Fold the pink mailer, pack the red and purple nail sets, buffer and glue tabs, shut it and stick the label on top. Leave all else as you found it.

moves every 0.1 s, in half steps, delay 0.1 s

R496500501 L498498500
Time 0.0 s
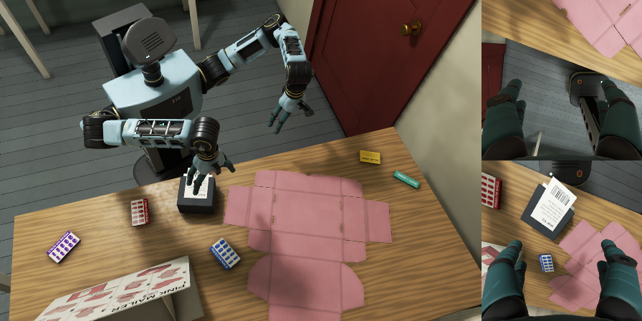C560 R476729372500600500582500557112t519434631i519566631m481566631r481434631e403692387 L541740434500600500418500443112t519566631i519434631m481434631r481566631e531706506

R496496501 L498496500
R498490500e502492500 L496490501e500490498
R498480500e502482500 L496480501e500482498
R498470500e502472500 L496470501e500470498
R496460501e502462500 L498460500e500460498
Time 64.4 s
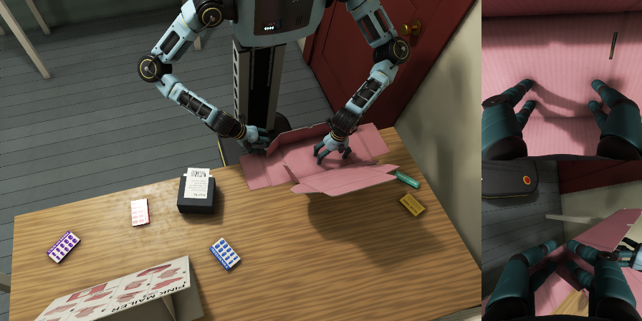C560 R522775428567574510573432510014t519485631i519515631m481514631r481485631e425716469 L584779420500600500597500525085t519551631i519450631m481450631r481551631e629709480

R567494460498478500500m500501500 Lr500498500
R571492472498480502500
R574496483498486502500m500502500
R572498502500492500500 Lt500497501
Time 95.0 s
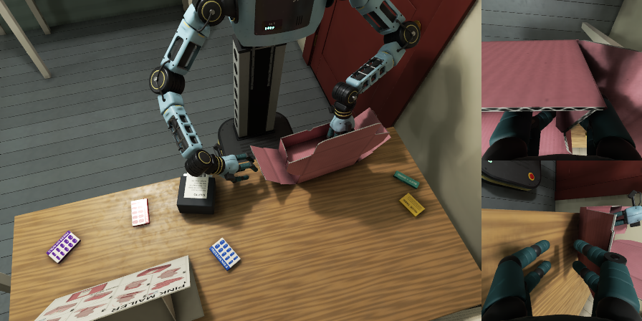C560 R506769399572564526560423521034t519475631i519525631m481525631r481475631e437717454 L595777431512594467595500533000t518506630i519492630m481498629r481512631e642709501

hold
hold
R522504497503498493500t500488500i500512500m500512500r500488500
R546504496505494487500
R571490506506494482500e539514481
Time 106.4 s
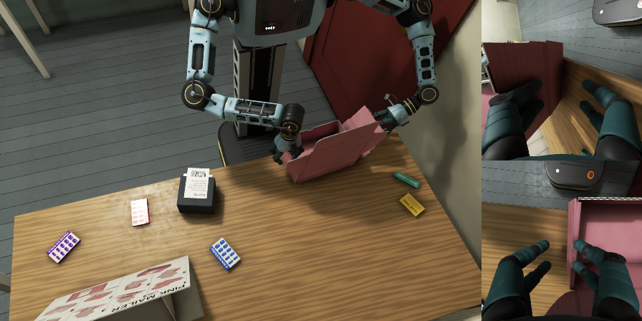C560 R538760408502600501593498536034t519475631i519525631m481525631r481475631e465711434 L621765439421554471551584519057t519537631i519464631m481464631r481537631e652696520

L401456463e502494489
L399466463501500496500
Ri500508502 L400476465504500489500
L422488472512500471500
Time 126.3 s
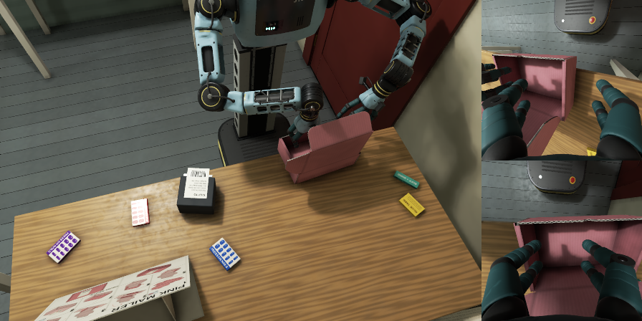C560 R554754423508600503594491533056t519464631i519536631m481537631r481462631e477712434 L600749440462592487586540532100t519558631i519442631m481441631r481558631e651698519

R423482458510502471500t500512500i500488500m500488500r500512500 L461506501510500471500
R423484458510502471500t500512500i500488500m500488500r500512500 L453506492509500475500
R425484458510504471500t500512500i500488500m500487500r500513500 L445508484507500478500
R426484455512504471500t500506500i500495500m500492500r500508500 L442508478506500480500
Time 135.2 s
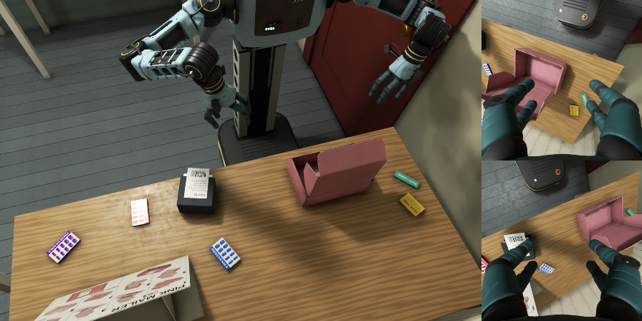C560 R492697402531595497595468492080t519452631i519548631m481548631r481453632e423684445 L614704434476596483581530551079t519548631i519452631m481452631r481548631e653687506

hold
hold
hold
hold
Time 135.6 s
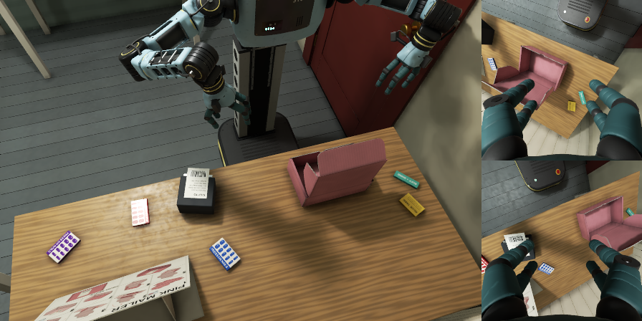C560 R492697402531595497595469492080t519452631i519548631m481548631r481453632e423684445 L615697435475595482578531555079t519548631i519452631m481452631r481548631e654683507

hold
hold
R499500504
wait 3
R498498502 B501498500
B502493498
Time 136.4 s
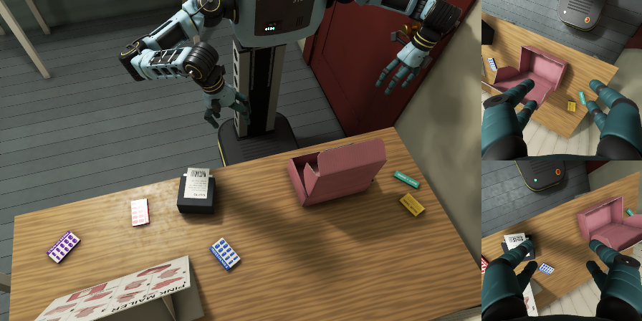C560 R492697402531595497595469492080t519452631i519548631m481548631r481453632e423684445 L615697435475595482578531555079t519548631i519452631m481452631r481548631e654683506

B504486496
B506478495
B508470493
B509463491
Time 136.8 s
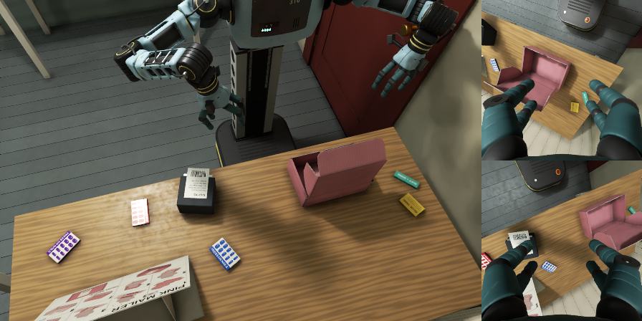C560 R487697400531595497595469491080t519452631i519548631m481548631r481453632e417684443 L610698432474595483578531554079t519548631i519452631m481452631r481548631e649683502

B511457490
B513451489
B514446487
B515441486
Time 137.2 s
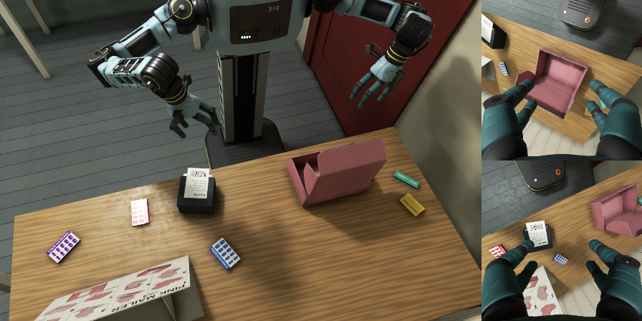C560 R463697390531595496594469487080t519452631i519548631m481548631r481453632e392684435 L587698418474595483580531551079t519548631i519452631m481452631r481548631e626683485

B516438485
B517435485
R497500503 B517433484
B517431484
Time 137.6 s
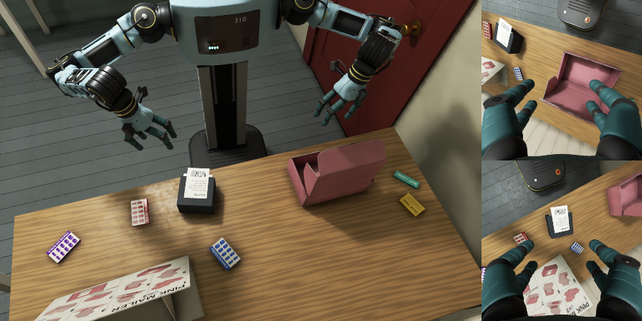C560 R436697381531595495594469484080t519452631i519548631m481548631r481453632e371684429 L562697404473595485582531548079t519548631i519452631m481452631r481548631e606683471

B517431484
B518432484
B517434484
B516436485
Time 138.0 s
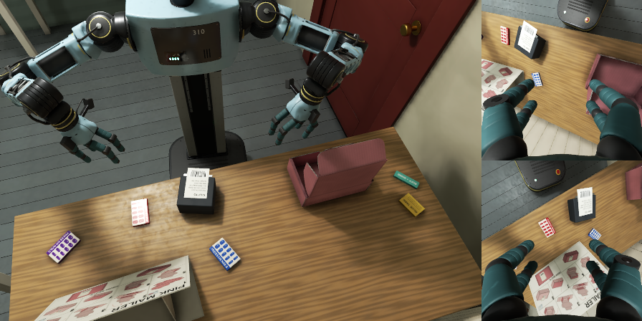C560 R402697371531595493593468479080t519452631i519548631m481548631r481453632e339684422 L528697387473595486584531544079t519548631i519452631m481452631r481548631e576683453

B515440486
B515444486
B514448487
B512454489
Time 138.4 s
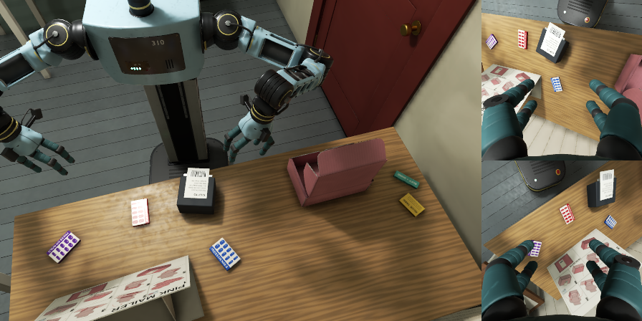C560 R371697363531595492592468475080t519452631i519548631m481548631r481453632e311684417 L498697374472595487586531540079t519548631i519452631m481452631r481548631e549683437

B510460491
B509467492
B507474494
B505481496
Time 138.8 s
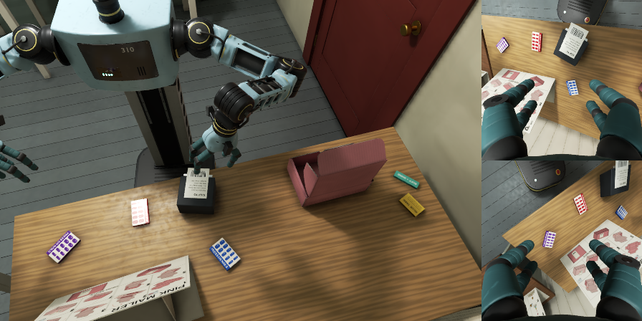C560 R350697359530595491591468472080t519452631i519548631m481548631r481453632e292684415 L477697366472595488588531537079t519548631i519452631m481452631r481548631e531683428

B503489497
hold
hold
R517544484504506507500 L470538503501502496500
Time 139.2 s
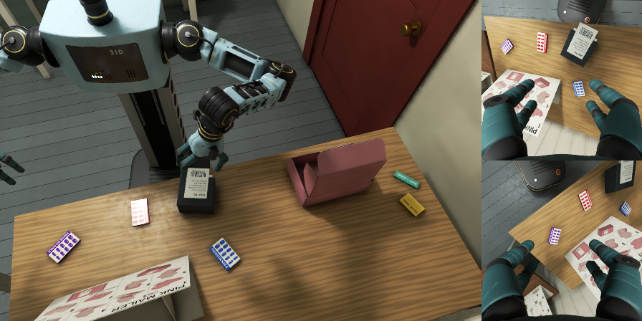C560 R344697357530595491590468471080t519452631i519548631m481548631r481453632e286684414 L471697363472595488588531537079t519548631i519452631m481452631r481548631e525683425

R525590464505512513500 L429576504504506489500
R531628448508516517500 L398606501505508485500
R534638443508518519500 L391612500504510483500
R539638444509520521500 L392612502505510485500
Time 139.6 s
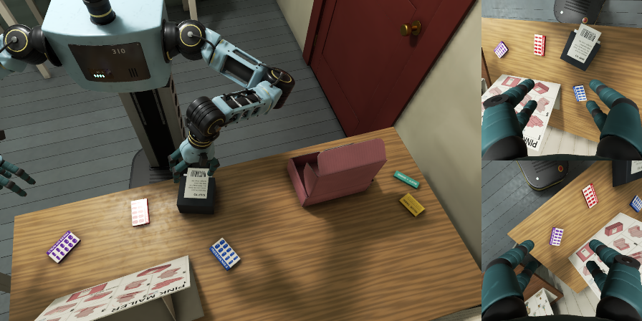C560 R347709352524597492591475466080t519452631i519548631m481548631r481453632e290688410 L463708363476597491590525535079t519548631i519452631m481452631r481548631e522688420

R540636448507520521500 L393612508505510485500
R541636448507520521500 L393614508503508485500
R540638448507518521500 L393614506503508485500
R539640446507518521500 L392614504503510485500
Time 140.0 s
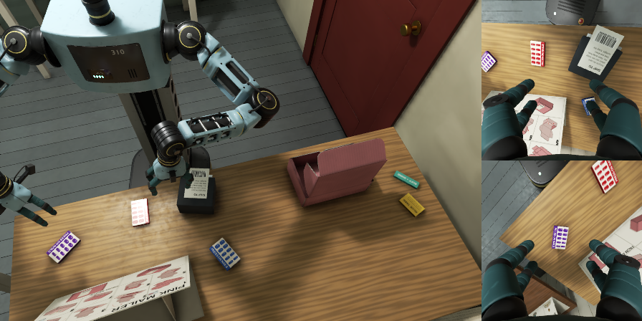C560 R354733343512599497588488454080t519452631i519548631m481548631r481453632e300697402 L445728364486599495594515531079t519548631i519452631m481452631r481548631e511697410

R536632449504518520500 L392614504505510485500
R525592466501512514500 L392614504505510485500
R515548484 L398608504503508485500
L428574506500506490500
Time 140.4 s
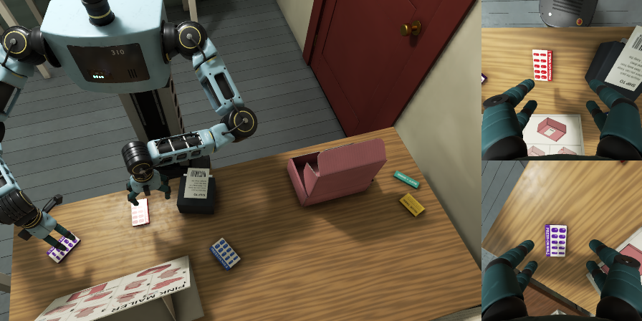C560 R359755334501600501584500446080t519452631i519548631m481548631r481453632e313703395 L426748364495600500597505526079t519548631i519452631m481452631r481548631e494706401

L462538506
hold
R502498502
hold
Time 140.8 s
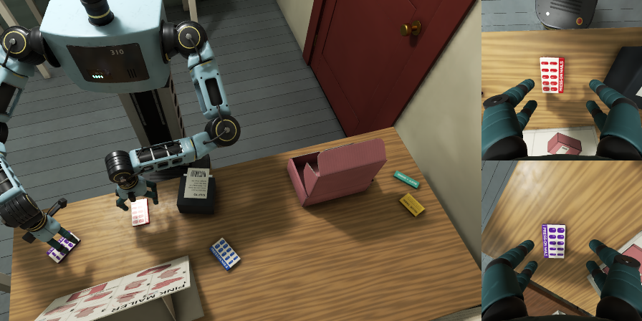C560 R360757333500600500584500445080t519452631i519548631m481548631r481453632e314704395 L417757364500600500597500523079t519548631i519452631m481452631r481548631e485709399

L502498500500500500500
hold
hold
hold
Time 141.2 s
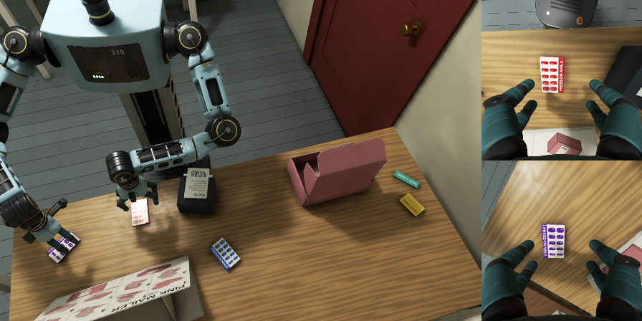C560 R360757333500600500584500445080t519452631i519548631m481548631r481453632e314704395 L417757364500600500597500523079t519548631i519452631m481452631r481548631e485709399

R490522502500502500500 L492524500
R478546503500504500500 L481548498500502500500
R468566503500506500500 L473566498
R466572502500506500500t500505500i500494500m500495500r500505500 L471572498t500494500i500506500m500506500r500495500
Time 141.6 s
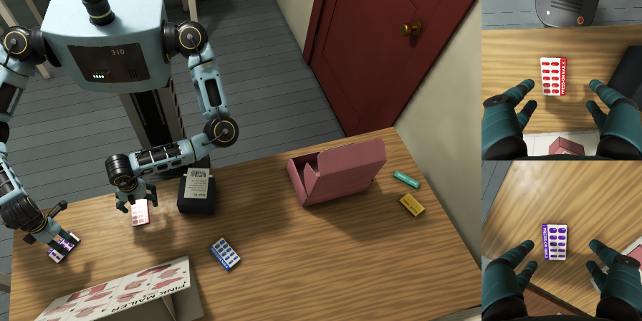C560 R358762333500600500583500444080t519452631i519548631m481548631r481453632e314705395 L415762364500600500597500523079t519548631i519452631m481452631r481548631e484710399

R476578501t500511500i500488500m500489500r500511500 L479578499498502500500t500488500i500512500m500512500r500489500
R488580503t500511500i500488500m500489500 L490582502t500488500i500512500r500489500
R498566502t500511500i500488500m500489500r500511500 L498566502t500489500i500512500m500512500r500489500
R501544504t500502500i500497500m500497500r500503500 L503546503t500495500i500505500m500505500r500495500
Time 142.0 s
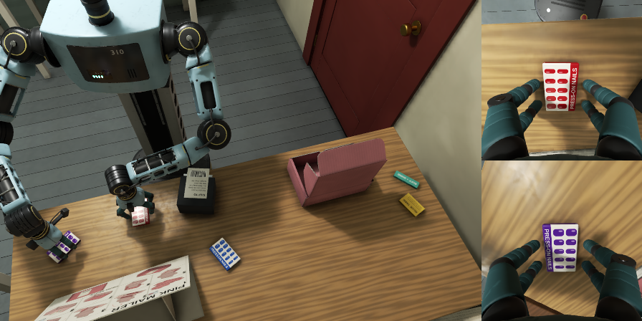C560 R354775333500600501582500442060t519462631i519538631m481539631r481461632e314709398 L412776363501600500598499522058t519537631i519462631m481462631r481539631e479714400

R501522504t500506499i500491499m500491499r500509499 L503524503t500496500i500501500m500505500r500495500
Rt500506499i500490499m500491499r500509499 L502512502t500498500i500503500m500503500r500498500
Rt500508499i500487498m500488498r500511498 Lt500494499i500509499m500509499r500492499
Rt500508499i500486498m500487498r500512498 Lt500490499i500516498m500515498r500486498
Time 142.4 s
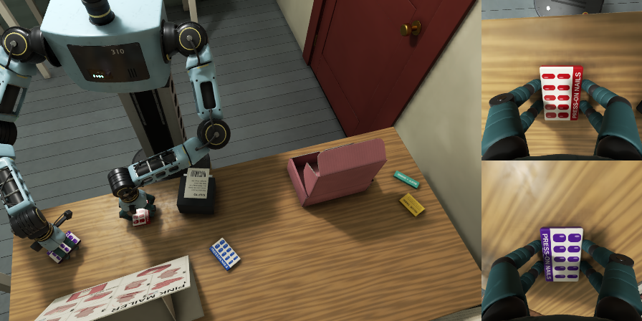C560 R354779333500600500582500442054t519465631i519535631m481535631r481465631e316710398 L412779363500600500598500521055t519535631i519464631m481464631r481536631e478716402

Rt500509499i500485498m500486498r500513498 Lt500489498i500518497m500517497r500484497
Rt500510499i500484498m500485498r500514498
Ri500483497r500515497
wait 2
R500500502 L502502502
R500486502 L502490502
R502472502 L502474502
R502458502e490482492 L500460502
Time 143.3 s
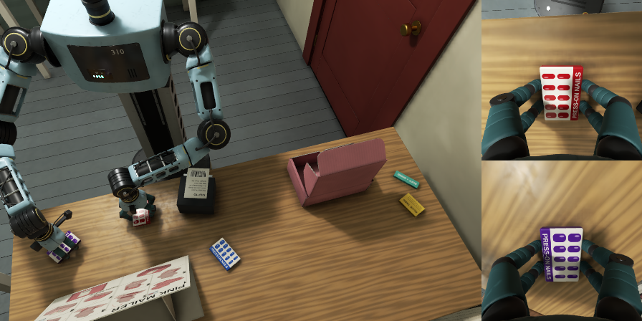C560 R354779333500600500582500442053t519466631i519535631m481535631r481466631e316710398 L412779363500600500598500521053t519534631i519465631m481465631r481534631e478716402

R501448506 L505448503
R494418518497496495500 L527420502499498504500e539472491
R489388531495490489500 L553388500498494511500
R485366542495484485500 L572366500497492513500
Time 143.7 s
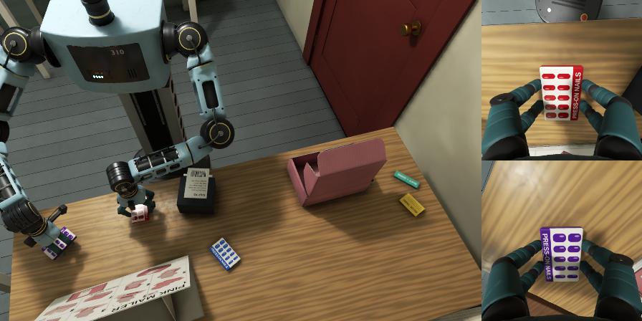C560 R353768334501600499582498443053t519466631i519535631m481535631r481466631e312707398 L414768363499600499598502522053t519534631i519465631m481465631r481534631e481714401

R484356547495482485500 L580358502497492513500
R482354549495482485500 L582354502497492513500
R482354547495482485500 L582354502497492513500
R482354547495482485500 L582354502497492513500
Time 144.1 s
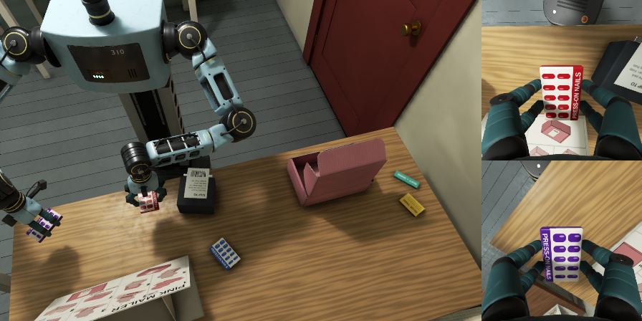C560 R351744342511599495587488452053t519466631i519535631m481535631r481466631e299700404 L427744363490599496596511527053t519534631i519465631m481465631r481534631e496706402

R482354547495482485500 L584356501497492513500e572430521
R482354549495482485500 L593366502497492513500e576422530
R482354549494480483500 L605376501497492515500
R482354549494480483500 L621390501497492515500
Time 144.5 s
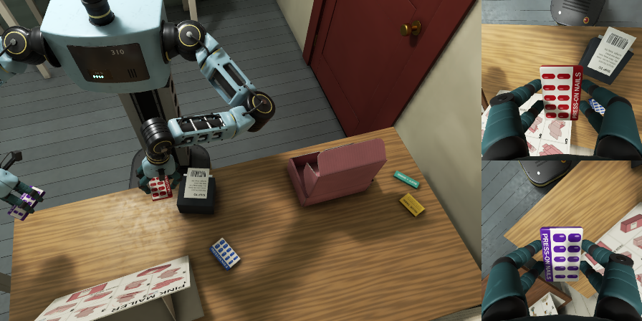C560 R348719349520598492590478462053t519466631i519535631m481535631r481466631e291692409 L442720363482598492593519531053t519534631i519465631m481465631r481534631e509695407

R483362545495482485500e482454510 L633402501497492515500
R489402533497488488500 L640410501497490513500
L635416500497492513500
L597440501498494509500
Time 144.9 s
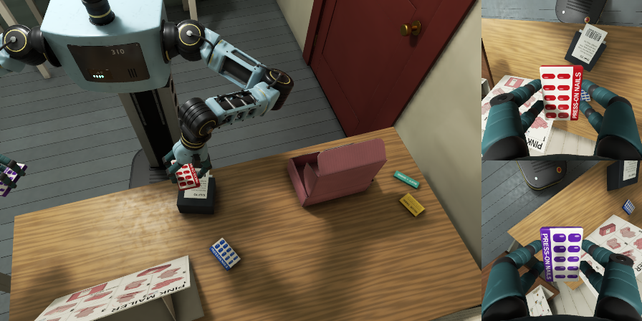C560 R345699356529595490591470471053t519466631i519535631m481535631r481466631e287684412 L464704363474596489589528535053t519534631i519465631m481465631r481534631e522685419

R498496502
L516488500
L502496502
hold
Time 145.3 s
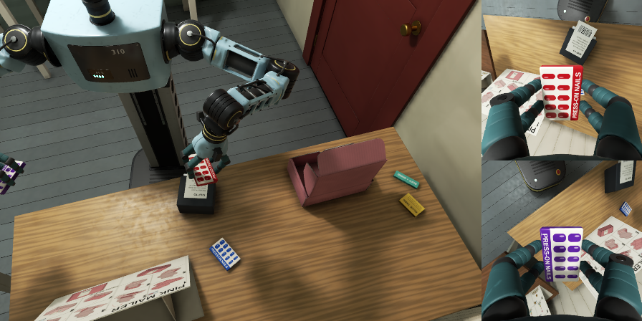C560 R345698356530595491591469471053t519466631i519535631m481535631r481466631e287684412 L473698362471595488588531537053t519534631i519465631m481465631r481534631e526682426

hold
hold
hold
B500503501
B500509502
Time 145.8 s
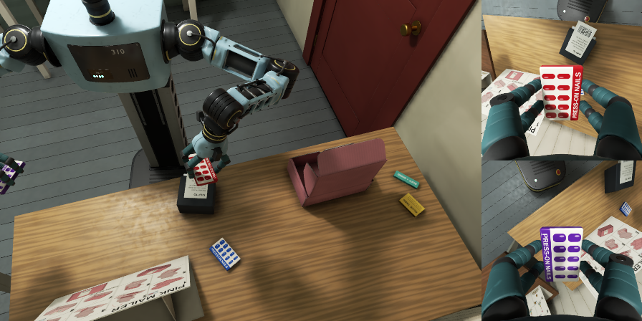C560 R345698356530595491591469471053t519466631i519535631m481535631r481466631e287684412 L473698362471595488588531537053t519534631i519465631m481465631r481534631e526681426

B499517504
B499525506
B498532508
B498538509
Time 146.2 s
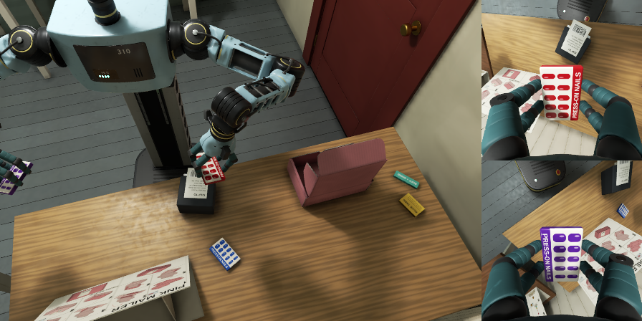C560 R352698356530595492591469472053t519466631i519535631m481535631r481466631e294684412 L480698364472595488587530538053t519534631i519465631m481465631r481534631e533681428

B497544511
B497549512
B497554513
B497558514
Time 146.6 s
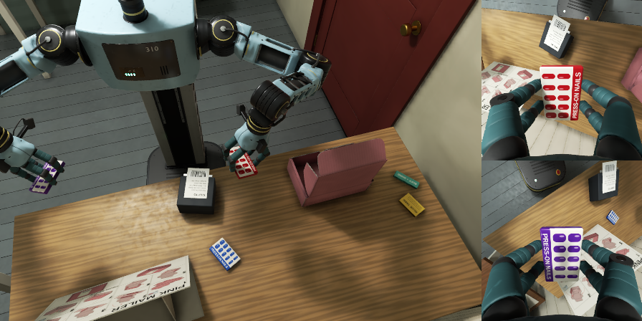C560 R375698357530595493592469475053t519466631i519535631m481535631r481466631e315684410 L502698368472595487586531541053t519534631i519465631m481465631r481534631e553681434

B496562515
B496565516
B496567517
B496568517
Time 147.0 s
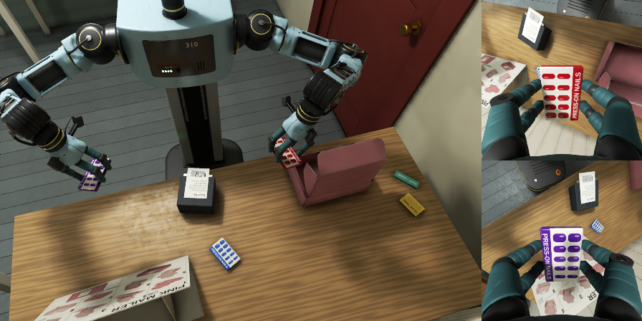C560 R407698359530595494593469479053t519466631i519535631m481535631r481466631e344684409 L533698376473595486584531544053t519534631i519465631m481465631r481534631e581681444

B496569517
B496568517
B495567517
B495565516
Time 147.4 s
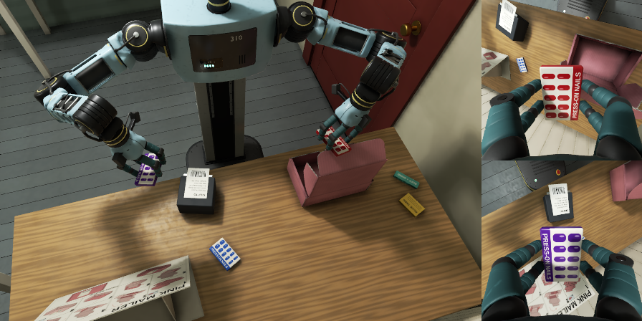C560 R447698363530595496594469485053t519466631i519535631m481535631r481466631e385684410 L572698388473595484581531549053t519534631i519465631m481465631r481534631e619681460

B496563515
B497560515
B497556514
B497550512
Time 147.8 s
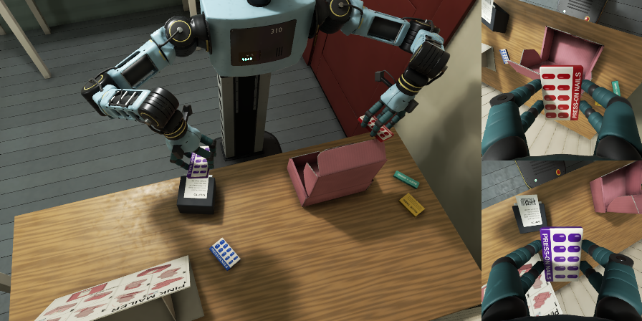C560 R475697368531595497595469489053t519466631i519535631m481535631r481466631e407684412 L599698398474595483579531552053t519534631i519465631m481465631r481534631e639681470

B497545511
B498540510
B498534508
B499526507
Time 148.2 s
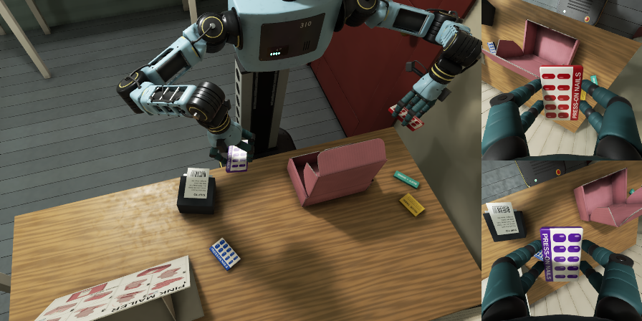C560 R498697373531595498595469492053t519466631i519535631m481535631r481466631e429684414 L622698407475595482577531555053t519534631i519465631m481465631r481534631e659681480

B499519505
B499513503
hold
hold
